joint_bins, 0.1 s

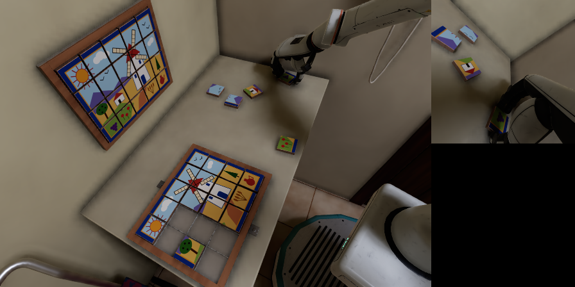R joints 30 19 108 27 15 -63, 638 -301 863, 3 -26 -97, 100 -4 4, 54, tips 20 28 177, 34 103 178, 9 103 177, -14 57 93, -30 55 84. Torso joints 421. Base. Camera 291 412 1437, 46 -39 -79, -72 -69 -8

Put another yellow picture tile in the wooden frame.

127 128 128 126 127 131 61 128 131 128 128 126 128 128 126 128 128 128 128 128 128 127 128 128 128 128
